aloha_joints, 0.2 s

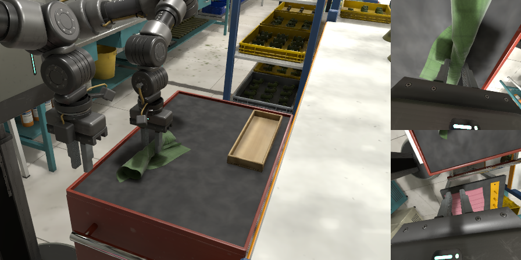R joints 124 17 -111 116 -66 24 96, 451 -115 143, 1 0 -100, 100 4 1, 20. L joints 110 22 -116 119 -66 7 97, 451 166 26, 1 2 -100, -100 -4 -1, 29. Torso joints 772. Base. Camera 905 -576 596, -34 79 -51, 90 42 5
[1.915, 0.379, -2.033, 2.085, -1.150, 0.115, 1.698, 0.27, 2.160, 0.290, -1.931, 2.030, -1.159, 0.419, 1.683, 0.18, 0.772, 0.000, 0.000, 0.000]

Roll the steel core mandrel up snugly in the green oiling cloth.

[1.847, 0.305, -2.082, 1.687, -1.223, 0.653, 1.358, 0.00, 2.161, 0.293, -1.932, 2.031, -1.159, 0.419, 1.680, 0.18, 0.772, 0.000, 0.000, 0.000]
